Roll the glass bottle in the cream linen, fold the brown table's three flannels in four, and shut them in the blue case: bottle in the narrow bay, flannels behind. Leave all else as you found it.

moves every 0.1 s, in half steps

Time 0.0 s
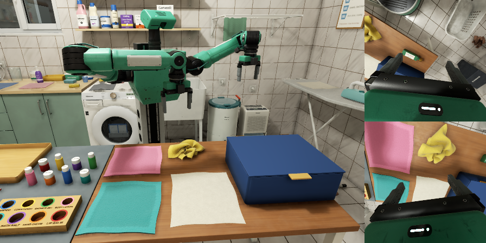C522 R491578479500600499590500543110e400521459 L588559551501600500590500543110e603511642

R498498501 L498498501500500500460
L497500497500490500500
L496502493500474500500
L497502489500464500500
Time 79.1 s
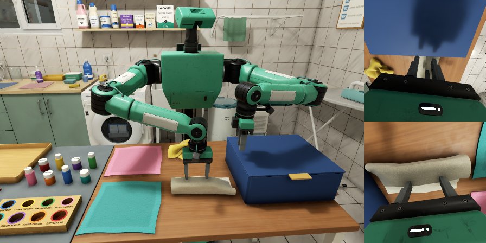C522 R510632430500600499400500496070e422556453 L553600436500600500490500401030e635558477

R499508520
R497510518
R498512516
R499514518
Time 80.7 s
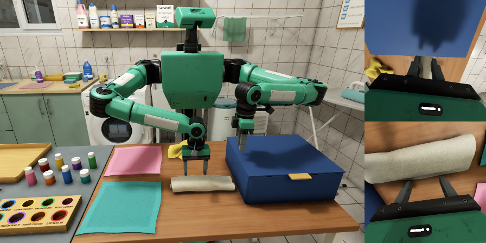C522 R509636441500600500400500496070e420559454 L553600436500600500490500401030e635558477

hold
hold
hold
R498492508
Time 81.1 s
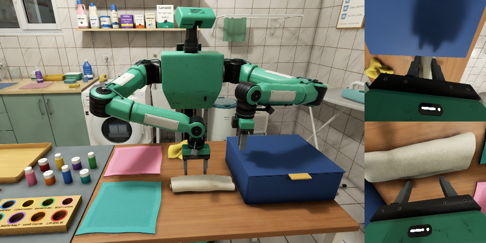C522 R509636442500600500400500496070e420559453 L553600436500600500490500401030e635558477

R497484512
R498476506
R498472499
R500474494
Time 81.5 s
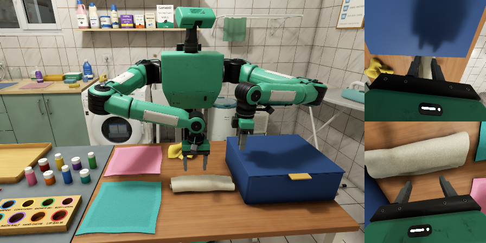C522 R509631442500600500400500496070e419557454 L553600436500600500490500401030e635558477

R499480487
R500488477
R501494471
R501500471
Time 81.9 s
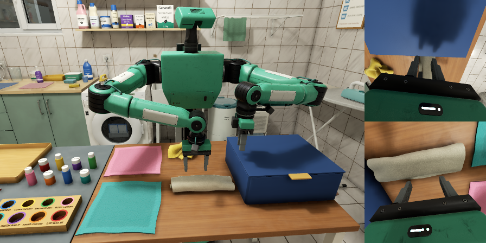C522 R509629437500600500400500496070e420555453 L553600436500600500490500401030e635558477

R501506473
R499508479
R499506487
R499502496
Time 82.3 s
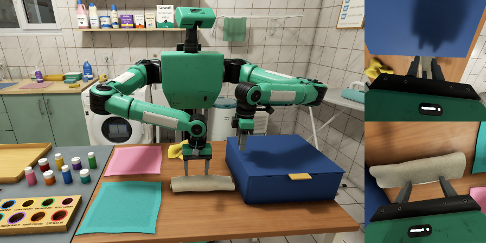C522 R509631432500600500400500496070e421556453 L553600436500600500490500401030e635558477

R498500499
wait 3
R499500502
R499502502
R499504502
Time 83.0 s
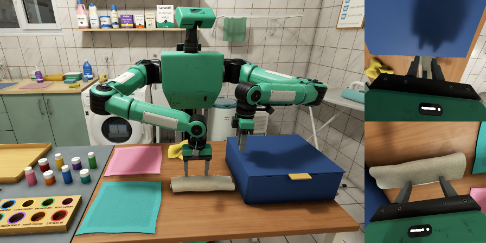C522 R509631432500600500400500496070e421556453 L553600436500600500490500401030e635558477

R499504504
R499504504
R499504502
R499506502
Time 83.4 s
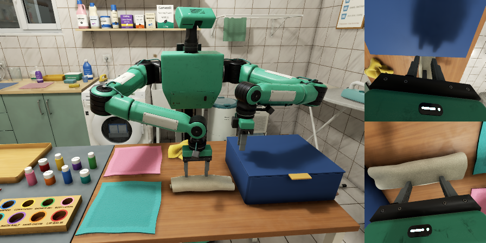C522 R509632432500600500400500496070e421557453 L553600436500600500490500401030e635558477

R499506502
R499504502
R499498502
R498498501
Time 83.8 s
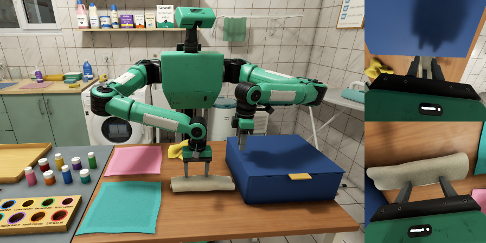C522 R510633433500600500400500496070e422558453 L553600436500600500490500401030e635558477

hold
hold
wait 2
R499502502
R499504502
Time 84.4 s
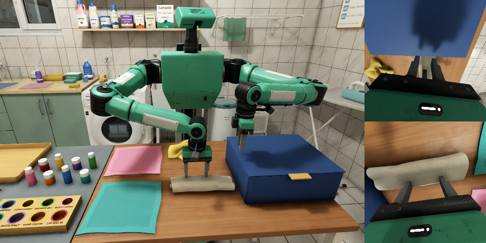C522 R509633433500600500400500496070e421558453 L553600436500600500490500401030e635558477

R498504506
R498504508
R497504510
R499504512
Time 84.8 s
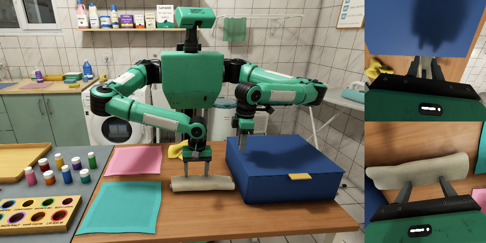C522 R509633433500600500400500496070e421558453 L553600436500600500490500401030e635558477

R498504516
R497504518
R497504518
R498504516
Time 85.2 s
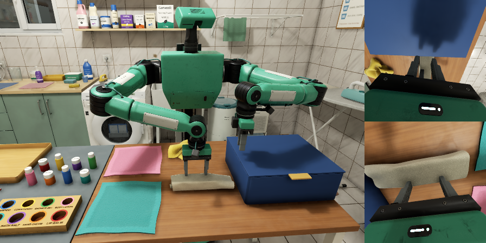C522 R509633436500600499400500496070e421558453 L553600436500600500490500401030e635558477

R498506516
R497506518
R497508518
R498510516
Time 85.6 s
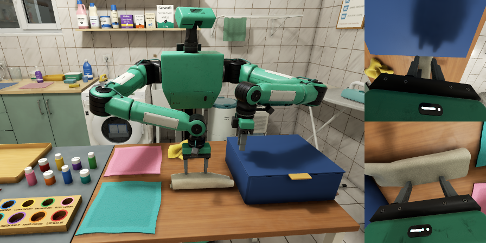C522 R509633439500600499400500496070e420558453 L553600436500600500490500401030e635558477

R498512516
R496516515
R496518514502500499500
R497518512
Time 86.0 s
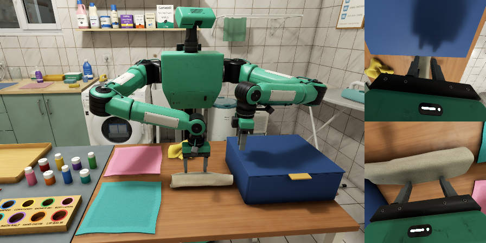C522 R509634442500600499400500496070e420558454 L553600436500600500490500401030e635558477

R497520512
R497518510
R499508512
R498502516
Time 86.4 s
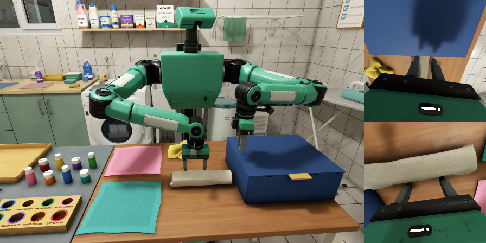C522 R509637444500600500400500496070e419560454 L553600435500600501490500401030e635558477

R498500516
R500498516
R499496518
R498494516
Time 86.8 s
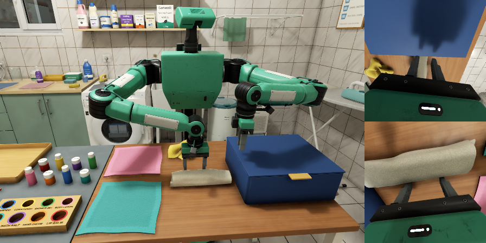C522 R509637448500600500400500496070e419561454 L553600436500600500490500401030e635558477

R497496510
hold
hold
R499498502
hold
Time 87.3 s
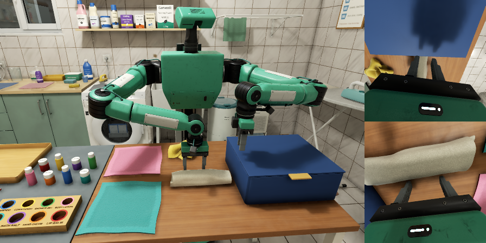C522 R509637449500600500400500496070e419561454 L553600436500600500490500401030e635558477

R500492506
R499484510
R500476508
R499470502
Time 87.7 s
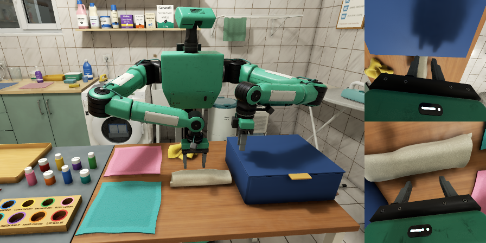C522 R509633450500600500400500496070e418559454 L553600436500600500490500401030e635558477

R499472498
R500476494
R500484484
R501490473
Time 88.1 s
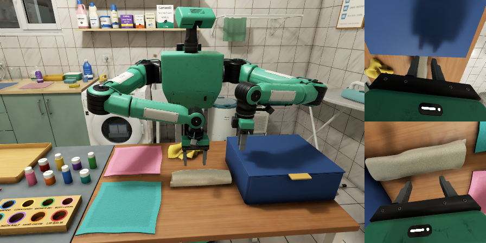C522 R509629447500600500400500496070e418557454 L553600436500600500490500401030e635558477

R500498471
R500504475
R500506484
R499506487
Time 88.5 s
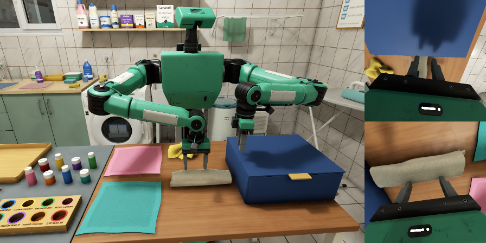C522 R509630442500600500400500496070e419557454 L553600436500600500490500401030e635558477

R499504496e507494498
Re502494499
R499498502
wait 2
R499500502
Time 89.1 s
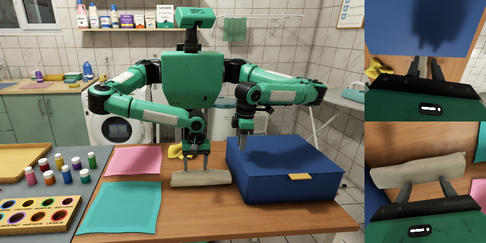C522 R509630441500600500400500496070e419556453 L553600436500600500490500401030e635558477

R499502502
R499504502
R498504501
R498504501
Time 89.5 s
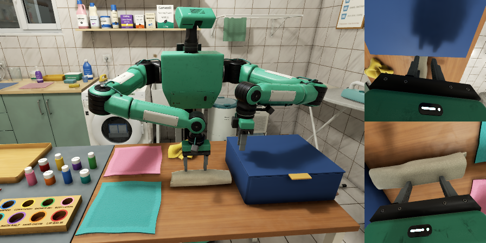C522 R509631441500600500400500496070e419557454 L553600436500600500490500401030e635558477

R499506502
R499506502
R498498501
hold
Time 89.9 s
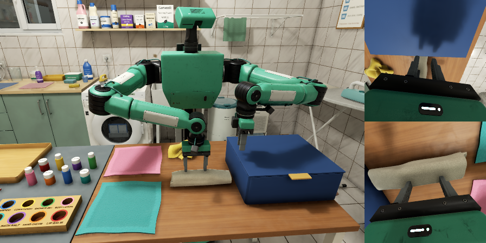C522 R509632441500600500400500496070e419557453 L553600436500600500490500401030e635558477

hold
R499498502
hold
hold
R499502502
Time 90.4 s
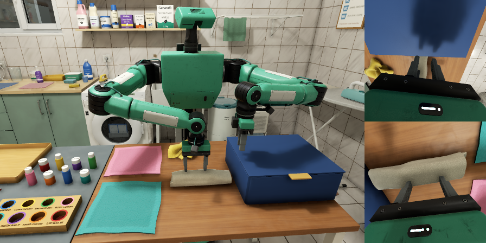C522 R509632441500600500400500496070e419557454 L553600436500600500490500401030e635558477

R499506502
R498504506
R498504508
R499504510
